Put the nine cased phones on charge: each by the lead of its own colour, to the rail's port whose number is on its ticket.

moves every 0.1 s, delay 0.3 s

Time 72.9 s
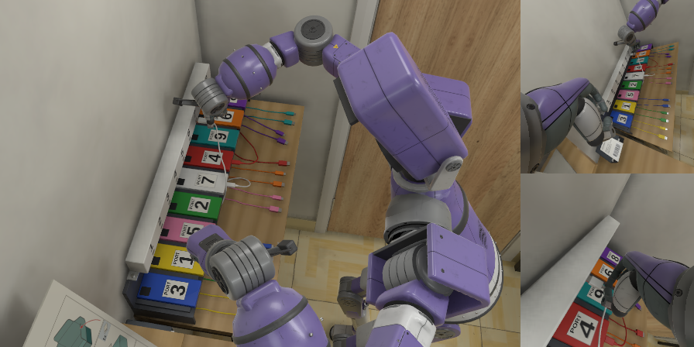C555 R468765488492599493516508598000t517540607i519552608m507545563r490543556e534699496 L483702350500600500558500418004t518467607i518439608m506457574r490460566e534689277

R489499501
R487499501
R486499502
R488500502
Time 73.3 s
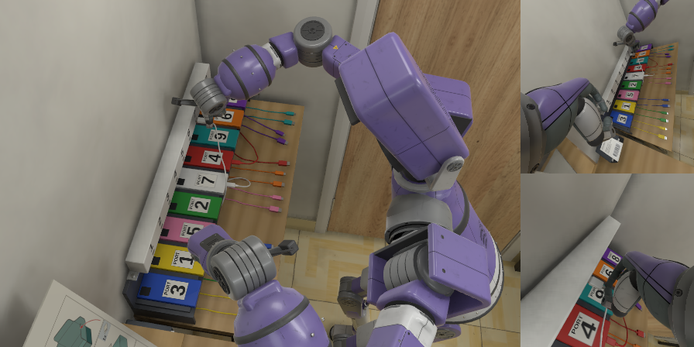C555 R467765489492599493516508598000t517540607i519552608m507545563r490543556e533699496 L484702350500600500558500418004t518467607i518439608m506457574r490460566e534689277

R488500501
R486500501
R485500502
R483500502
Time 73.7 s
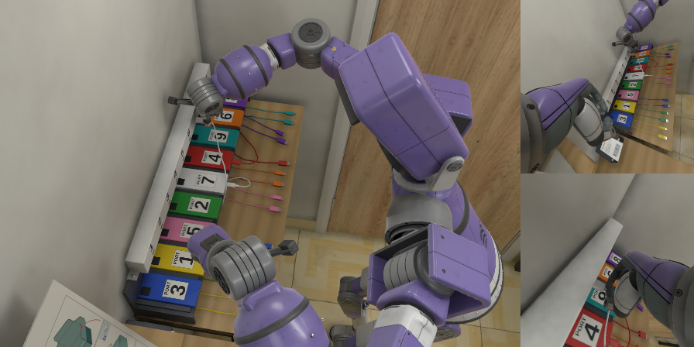C555 R465765489492599493516508598000t512540607i519552609m507545563r490543556e532699494 L484702350500600500558500418004t518467607i518439608m506457574r490460566e534689277

R482500502
R496501500
hold
hold
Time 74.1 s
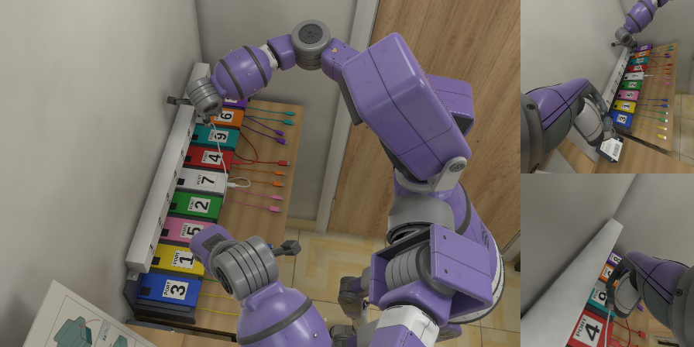C555 R464765489493599493516508598000t511540607i519552609m507545563r490543556e531700493 L484702349500600500558500418004t518467607i518439608m506457574r490460566e534689277

hold
hold
hold
R498501500500500500500
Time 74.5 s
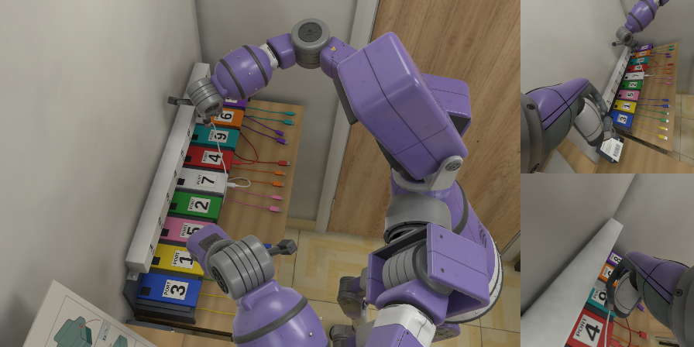C555 R464765489491599493516508598000t512540607i519552608m507545563r490543556e532699495 L483702350500600500558500418004t518467607i518439608m506457574r490460566e534689277

hold
hold
hold
R499500500
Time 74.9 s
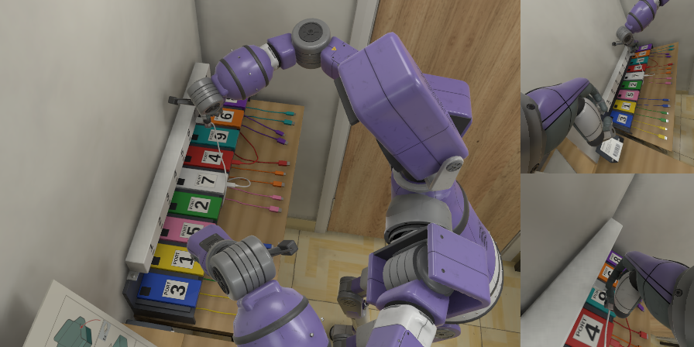C555 R465765489491599493516508598000t512540607i519552608m507545563r490543556e533699495 L483702350500600500558500418004t518467607i518439608m506457574r490460566e534689277

hold
hold
hold
R500500500
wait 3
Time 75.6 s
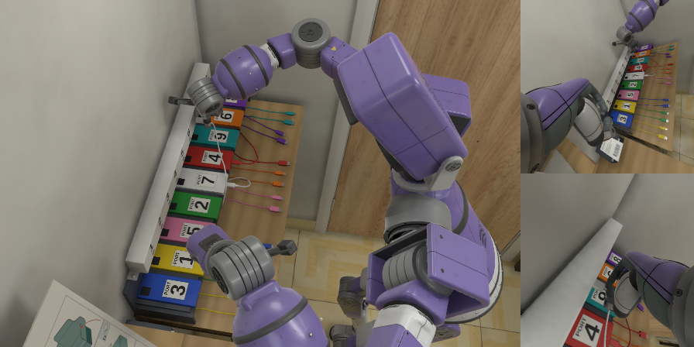C555 R465765489491599493516508598000t513540607i519552608m507545563r490543556e533699495 L483702350500600500558500418004t518467607i518439608m506457574r490460566e534689277

R499500500t506516490
R497500500t506512493i502490493m500500502r500499502
R495500500t505502497i500500497m500497504r500498506
R494500500t504494500i499508499m499499509r500498506
Rt505493500i499509499m499500507r500499506
Rt504493500i499509500m500501506r500499505
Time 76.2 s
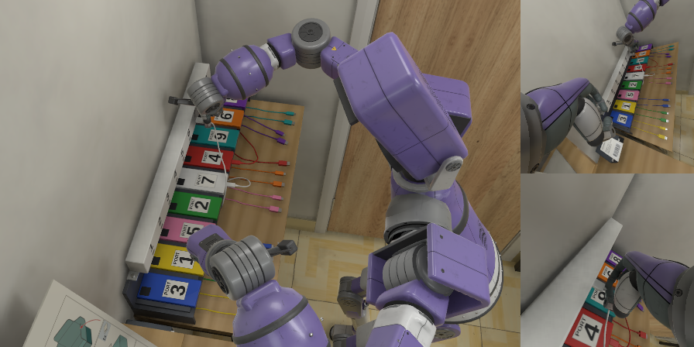C555 R465765489492599493516508598000t513539607i519552608m507545564r490542557e533699495 L483702350500600500558500418004t518467607i518439608m506457574r490460566e534689277

Ri499506501m500500503
Rt503497500i499503501m500500502
Ri500499500m500500502
R499499499t504499501i500498500m500500501
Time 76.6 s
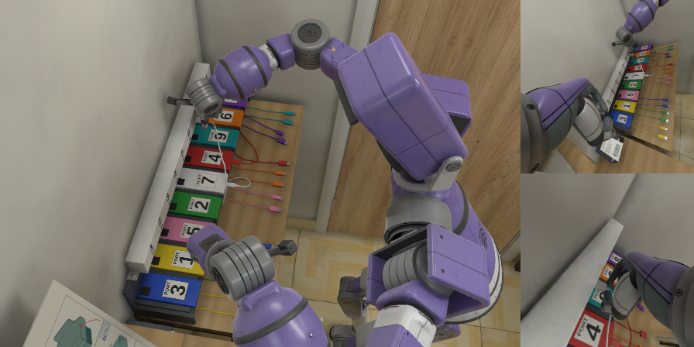C555 R464765489491599493516508598006t516532606i518562607m506544573r490540565e532700494 L483702350500600500558500418004t518467607i518439608m506457574r490460566e534689277

R500498499
R502497500t503500500
R504495500500499500500t499502500
R505493496500496500500
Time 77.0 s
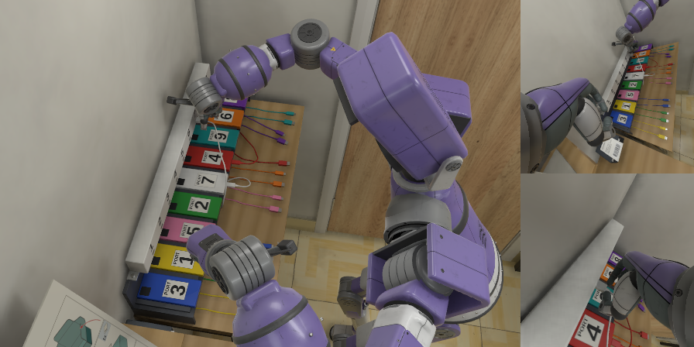C555 R464765489491599493516508598007t518531606i518562608m506543574r490540566e532700494 L483702350500600500558500418004t518467607i518439608m506457574r490460566e534689277

R507492492500492500500
R508495483500483500500t499501500
R509500473500475500500
R510506464500467499500e509497508
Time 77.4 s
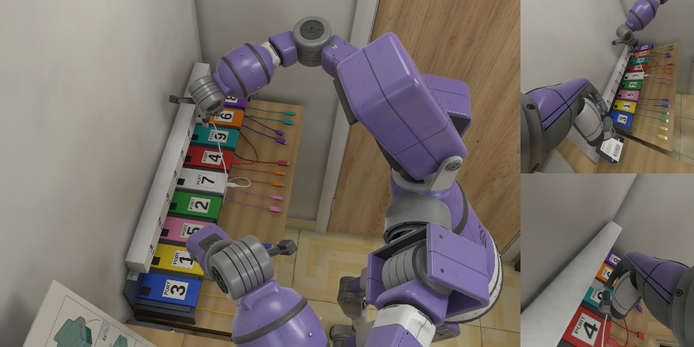C555 R465763488491599493512508599005t518532607i518562608m506543574r490540566e534699496 L483702350500600500558500418004t518467607i518439608m506457574r490460566e534689277

R511510458500461499500e510498508
R512511455500458500500e509500507
R512509456500458500500e507501506
R512508456500458500500e505502504
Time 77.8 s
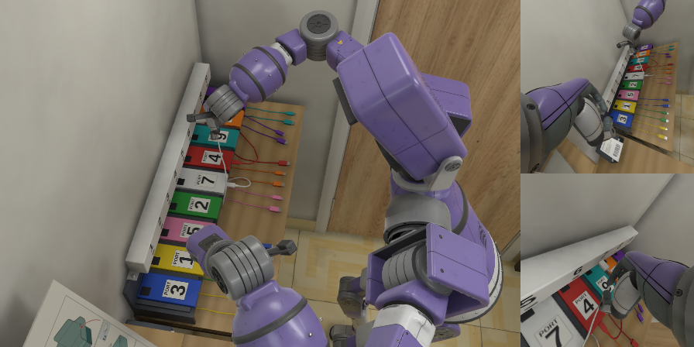C555 R470764472496599490464508593004t518533607i518562608m506543574r490540566e538697500 L483702350500600500558500418004t518467607i518439608m506457574r490460566e534689277

R511504455500458500500e504501503
R511501455500458500500e502499501
R512502455500458500500e500499500
R511500455500458501500e498498499
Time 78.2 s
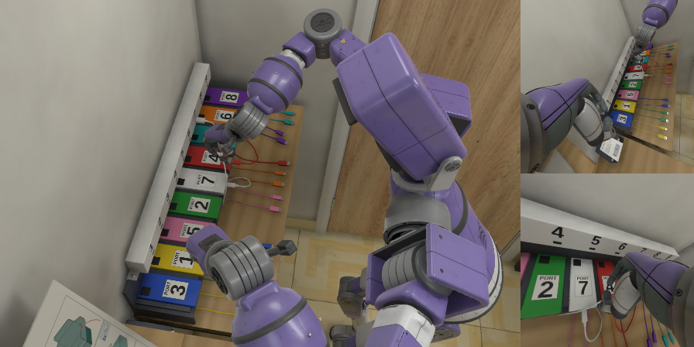C555 R475767455502600491420507560004t518533607i518562608m506543574r490540566e540698502 L483702350500600500558500418004t518467607i518439608m506457574r490460566e534689277

R511500454500458500500e494498496
R512503455500459500500e490498492
R511506456499460500500e487497488
R510513458499461500500e483500484
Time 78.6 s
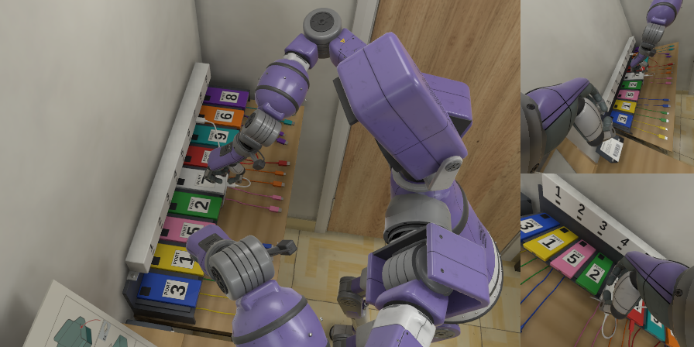C555 R480768436506600495400506500004t518533607i518562608m506543574r490540566e540697501 L483702350500600500558500418004t518467607i518439608m506457574r490460566e534689277

R510519459499462500500
R510526459499462500500
R509527461500464501500
R510529462500465501500
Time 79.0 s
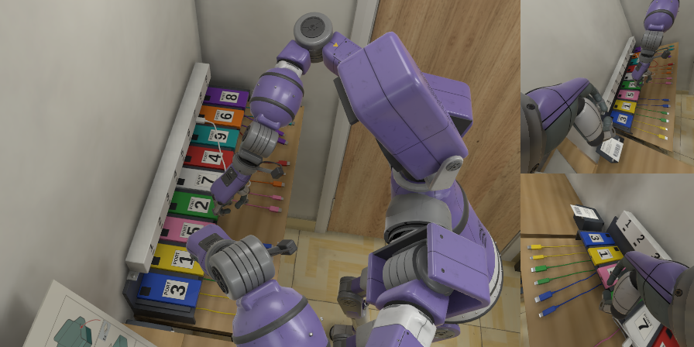C555 R485771417508600499418506443004t518533607i518562608m506543574r490540566e534696496 L483702350500600500558500418004t518467607i518439608m506457574r490460566e534688277

R510530464499467500500
R507529471499473500500
R505526479500480501500
R504521488500488501500
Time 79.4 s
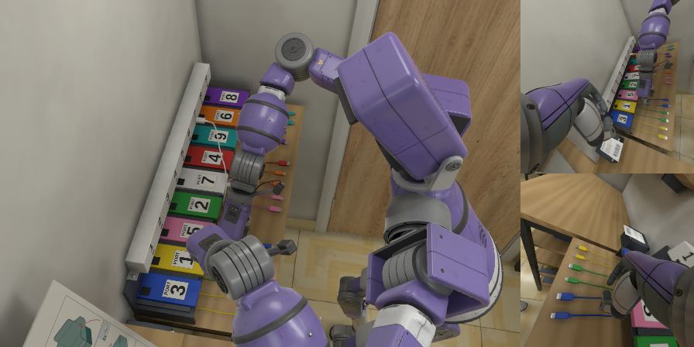C555 R489784400507600503459506409004t518533607i518562608m506543574r490540566e523700484 L483702350500600500558500418004t518467607i518439608m506457574r490460566e534689277

R502516494499494501500e497512492
R500510499
R500504500
R500500500500500500500
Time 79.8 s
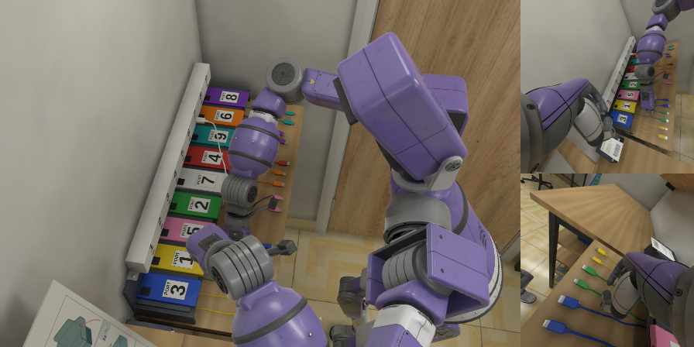C555 R491794392506600504483505402004t518533607i518562608m506543574r490540566e518711474 L483702350500600500558500418004t518467607i518439608m506457574r490460566e534689277

R500500500
hold
hold
R501501500
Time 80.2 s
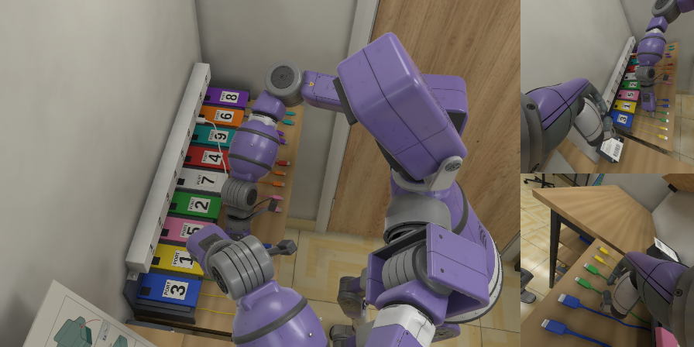C555 R491796392505600504484505401004t518533607i518562608m506543574r490540566e518712473 L483702350500600500558500418004t518467607i518439608m506457574r490460566e534689277

R503503500
R507507500500500499500
R510510499501501498500
R509512499
R506512499
R504509500
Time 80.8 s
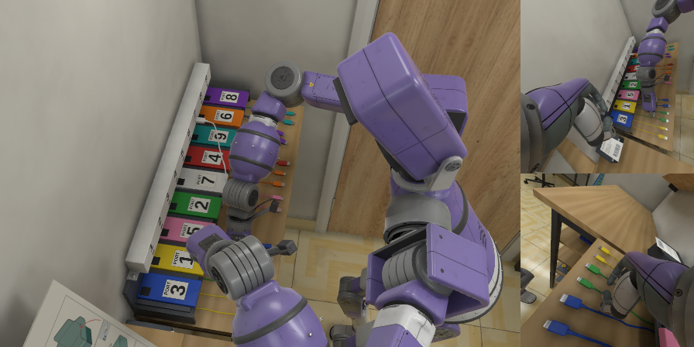C555 R493798392506600504484505401004t518533607i518562608m506543574r490540566e518713473 L483702350500600500558500418004t518467607i518439608m506457574r490460566e534689277

R503506500
R503503500
R504502499
hold
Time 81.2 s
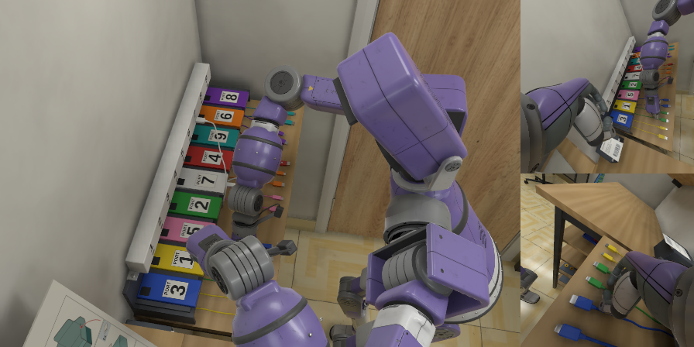C555 R496802391507600505484506402004t518533607i518562608m506543574r490540566e518715472 L483702350500600500558500418004t518467607i518439608m506457574r490460566e534689277

hold
hold
R502500500
R503500500
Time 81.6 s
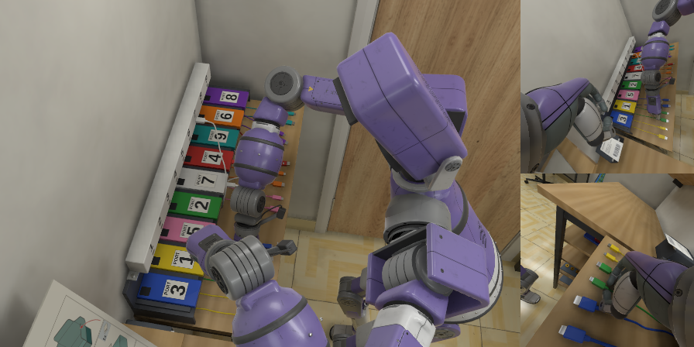C555 R497803391507600505484506402004t518533607i518561608m506543574r490540566e518716472 L483702350500600500558500418004t518467607i518439608m506457574r490460566e534689277

hold
R501501500i500499500
hold
hold
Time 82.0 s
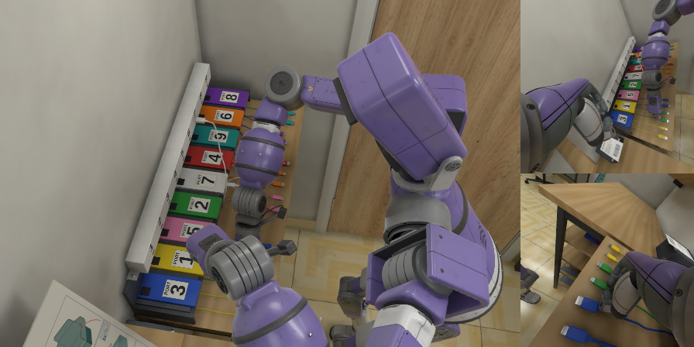C555 R498803391507600505484506402004t518533607i518561608m506543574r490540566e518715473 L483702350500600500558500418004t518467607i518439608m506457574r490460566e534689277

Rt500504500i501495500
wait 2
Rt500502500i500495501
hold
R500501500t500502500i500496500
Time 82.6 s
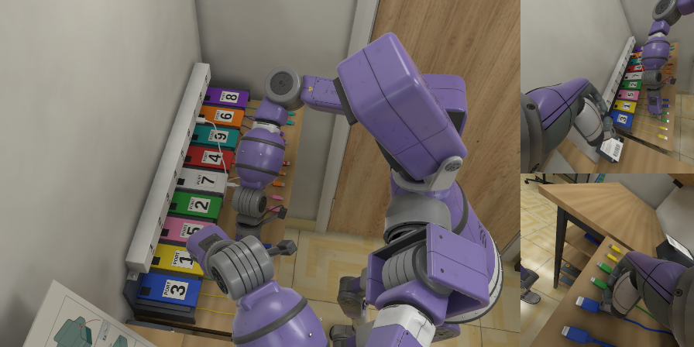C555 R498803391507600505484506402000t518536607i519558608m506543574r490540566e518715473 L483702350500600500558500418004t518467607i518439608m506457574r490460566e534689277

R500502500t500499499i500499499
Rt500502498i500497498m500500499r500500499
Rt500504497i501495498m500500497r500500497
hold
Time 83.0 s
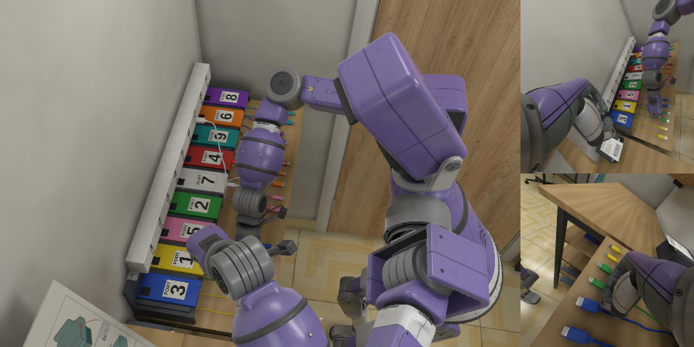C555 R498803391507600505484506402000t518537607i519554608m506543574r490540566e518715472 L483702350500600500558500418004t518467607i518439608m506457574r490460566e534689277

Rm500500497r500500497
R500502501m500500497r500501498
Rr500501498
Rm500500498r500501498
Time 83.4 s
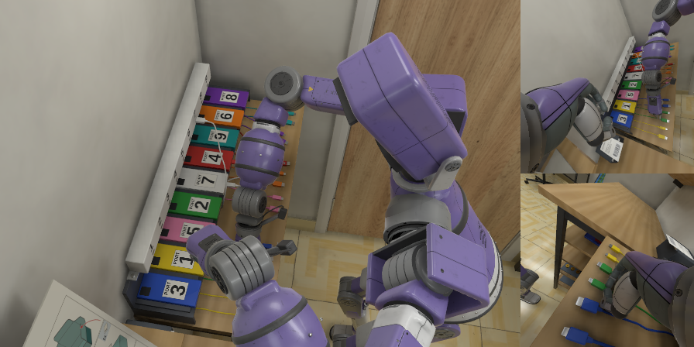C555 R498803391507600505484506402000t517537606i519552607m506543572r490540563e518716472 L483702350500600500558500418004t518467607i518439608m506457574r490460566e534689277

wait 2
R500500500
Rt501505498i501495498m500501498r500501498
R500496501
R500490501
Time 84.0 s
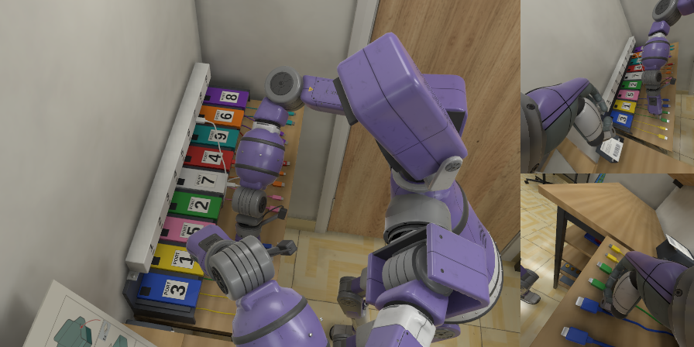C555 R498803391507600504484506402000t517537606i519552607m506544568r490541560e518716472 L483702350500600500558500418004t518467607i518439608m506457574r490460566e534689277

R499484501499503500500t501507497i501494497m500500498r500500498
R499480503500507500500t500504498i500496498m500500497
R498477506500514501500m500500499r500500499
R498475509500520501500r500500501
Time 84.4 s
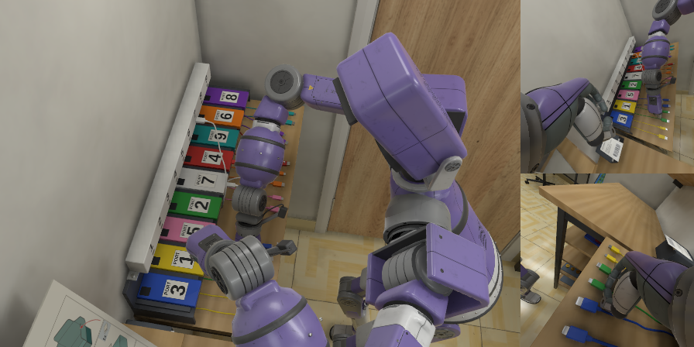C555 R498800391507600504483506402000t518537606i520552608m506545566r490542558e518713474 L483702350500600500558500418004t518467607i518439608m506457574r490460566e534689277

R497474511500525501500
R496474513501529501500t501505497i501495497
R495473513501532501500t501506497m500500499r500500499
R495473514501532501500i501494497r500501498
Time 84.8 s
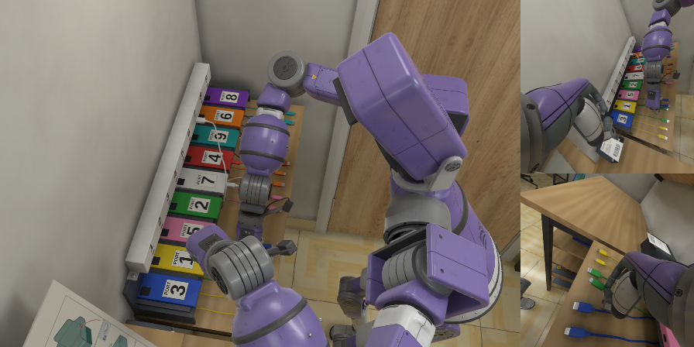C555 R497791394507600503465505407000t517537606i519552608m507544565r490542557e520707478 L483702350500600500558500418004t518467607i518439608m506457574r490460566e534689277

R494476514501532501500t501507496i501493496e505499507
R494481513501531501500t501508496m500501499e501497501
R492486513501531501500e497499496
R491492514502531501500e495502493
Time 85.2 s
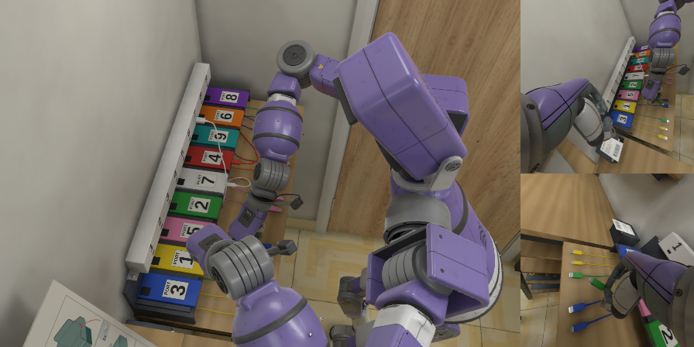C555 R495778400506600501423505436000t517537606i519552608m507544564r490543557e526708487 L483702350500600500558500418004t518467607i518439608m506457574r490460566e534689277

R490497514502531500500e493504489
R489499513502531500500e492503487
R490501513502531500500e491505486
R492500514503531500500e491505485
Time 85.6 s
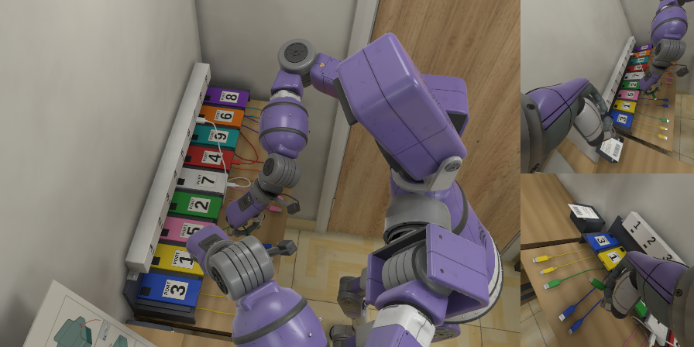C555 R492773406505600501404505472000t517537607i519552608m507545563r490543556e525708486 L483702350500600500558500418004t518467607i518439608m506457574r490460566e534689277

R494501514503531500500e491506485
R495500513502530500500e492506485
R497502513502531500500e493508485
R498503512502531499500e492501484
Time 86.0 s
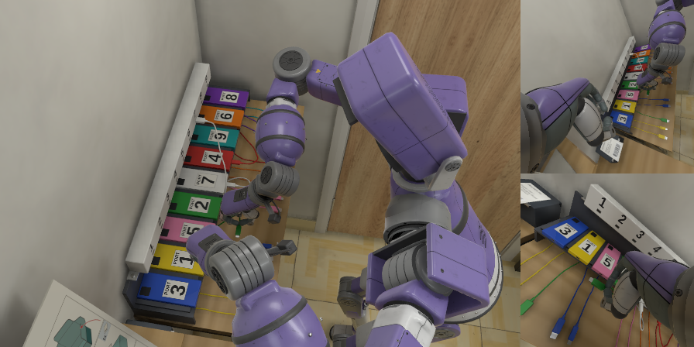C555 R488773412505600501403505524000t517537607i519552608m507545563r490543556e521710479 L483702350500600500558500418004t518467607i518439608m506457574r490460566e534689277

R501506512502531499500t501506497i501495497m500500499e491491483
R504509512502531499500t501505497e491485483
R507512512502531499500t501504498i501496498m500499501e492484483
R509514511502531498500t501505497i501495497r500500501e492485484
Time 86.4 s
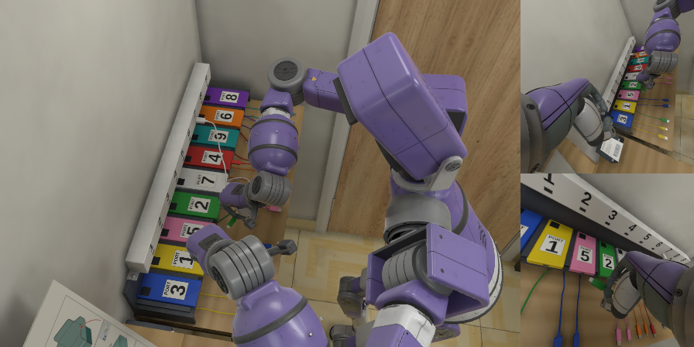C555 R486774418507600501425504566000t517537607i519552608m507545563r490543556e517711472 L483702350500600500558500418004t518467607i518439608m506457574r490460566e534689277

R509515511501531498500t501506497e495493488
R509515511501531499500t501507497i501494496r500499500e497500492
R507515511501530499500t501505498i501496498r500500499e498502494
R505515510501527498500i501495497e500508497
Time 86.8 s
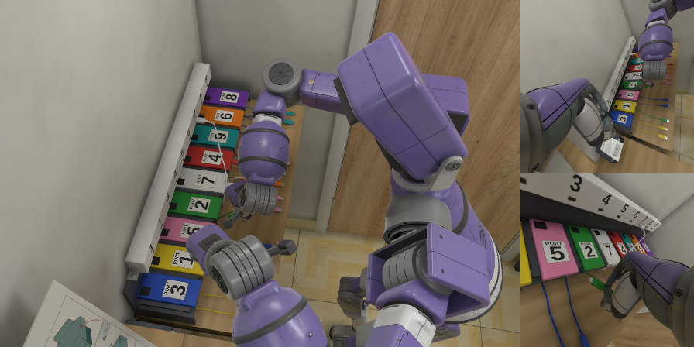C555 R489779422509600500457504590000t518537607i519552608m507545563r490543556e515706467 L483702350500600500558500418004t518467607i518439608m506457574r490460566e534689277

R500513508500524499500i501496498r500500501e501511499
R496511506500519499500i501495497
R492510504500514499500t500506497
R490506502500510500500t501507496i501494496m500500499r500500499
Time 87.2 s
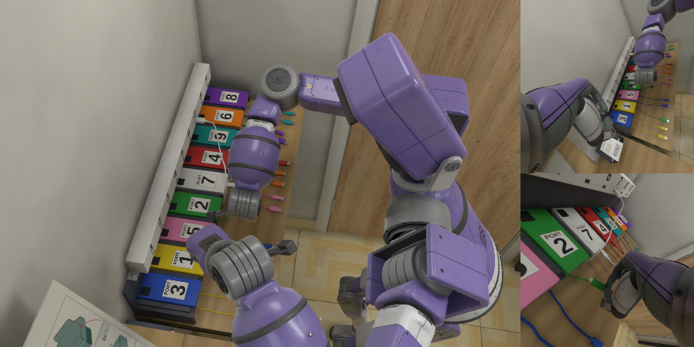C555 R493786427510599497505503600000t518537607i519552608m507544564r490543556e514708465 L483702350500600500558500418004t518467607i518439608m506457574r490460566e535688277

R493504501500507500500t501508496i501493496
R495503501500504500500t501505497i501495497m500501499
Rt501504498i501496498m500500501
R499501500500500501500m500500502r500500501
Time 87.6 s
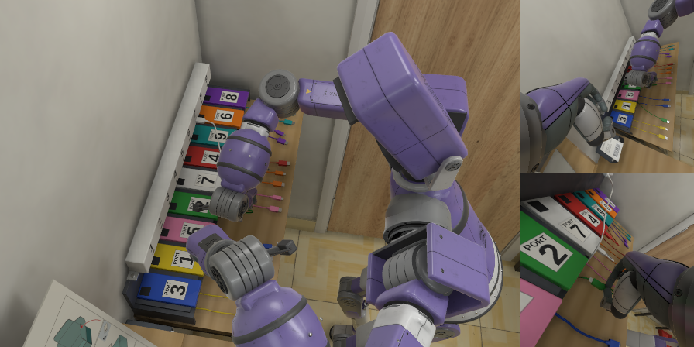C555 R490789429510599495523503597000t517537607i519552608m507544564r490543557e514711463 L483702350500600500558500418004t518467607i518439608m506457574r490460566e534689277

R500500500t500504498r500499502
Rm500500502
hold
hold
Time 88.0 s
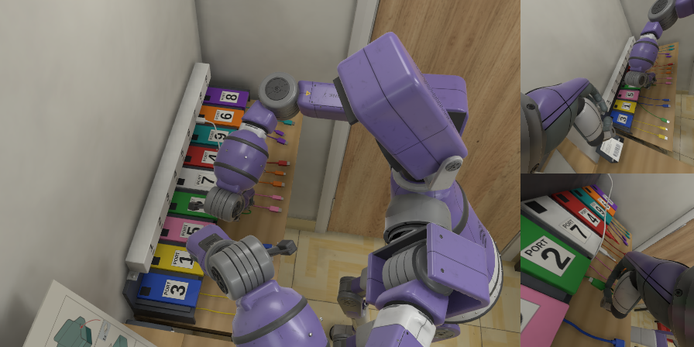C555 R488790429509599495527503596000t518537607i519552608m507545564r490543556e514712463 L483702350500600500558500418004t518467607i518439608m506457574r490460566e534689277

R499500500499500500500
R497499500
R495499500498501500500
R494499500497501501500
